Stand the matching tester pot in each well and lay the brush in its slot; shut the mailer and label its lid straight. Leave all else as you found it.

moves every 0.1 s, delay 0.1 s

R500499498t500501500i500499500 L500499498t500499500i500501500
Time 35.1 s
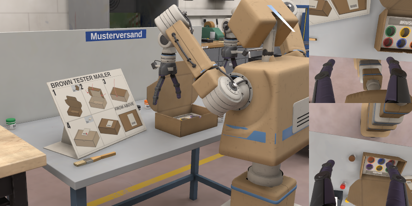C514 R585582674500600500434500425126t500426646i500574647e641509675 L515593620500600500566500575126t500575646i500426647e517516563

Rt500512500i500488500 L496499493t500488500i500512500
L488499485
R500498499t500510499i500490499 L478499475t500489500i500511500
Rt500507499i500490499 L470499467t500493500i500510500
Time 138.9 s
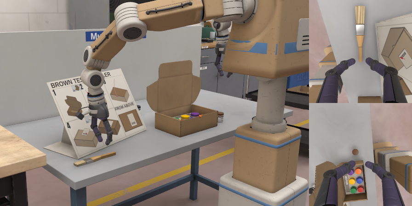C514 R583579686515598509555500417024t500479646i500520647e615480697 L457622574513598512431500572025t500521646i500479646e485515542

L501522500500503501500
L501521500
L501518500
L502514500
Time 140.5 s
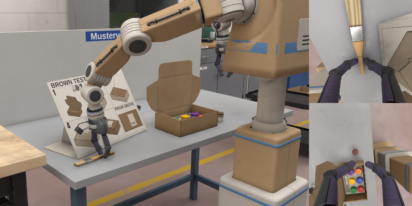C514 R583579686515598509555500417024t500479646i500520647e615480697 L456635575512598513433499574011t500515646i500487646e488527550

Lt500494498i500507497
Lt500485492i500522489
Lt500476486i500533479
Lt500474485i500535477
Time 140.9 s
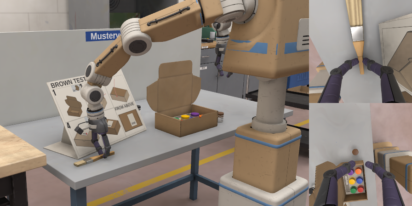C514 R583579686515598509555500417024t500479646i500520647e615480697 L456635574513598512433499574006t500512646i500489646e488527550

L504500498
hold
Lt500476487
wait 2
L503486498
L503470498
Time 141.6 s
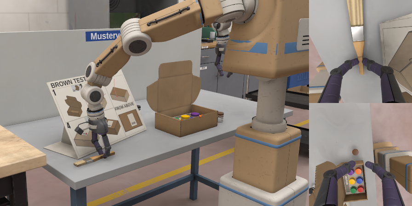C514 R583579686515598509555500417024t500479646i500520647e615480697 L457635574513598512433500574005t500511645i500490646e488527550

L503454500
L504446501
L509449507501500500500
L516457516
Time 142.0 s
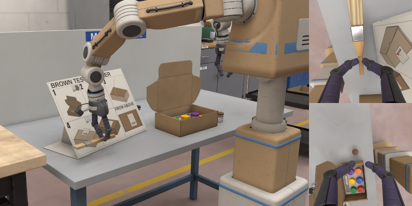C514 R583579686515598509555500417024t500479646i500520647e615480697 L457616575512599512433499574005t500511645i500490646e484513541

L525474527502500501500
L533489537504500503500
L537496543505500503500t500478488i500532480
L537497542505500503500t500482491i500527485
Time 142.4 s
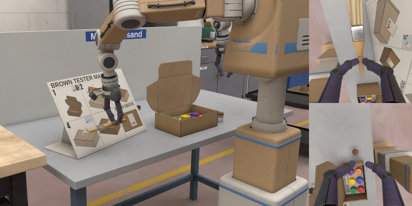C514 R583579686515598509555500417024t500479646i500520647e615480697 L468607588508598517433493574005t500511645i500490646e484507536

L537497542505500503500t500487494i500520490e499501519
L538497542505500504500t500489496i500517492
L537497541504500504500
L537497542505500503500
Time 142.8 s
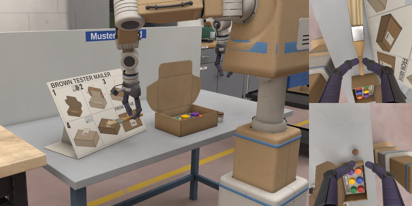C514 R583579686515598509555500417024t500479646i500520647e615480697 L483607607503597523434484573006t500512646i500489646e484508543

L536497541505500503500
L538497542505500504500
L537498541505500504500
L537497542505500504500e512505544
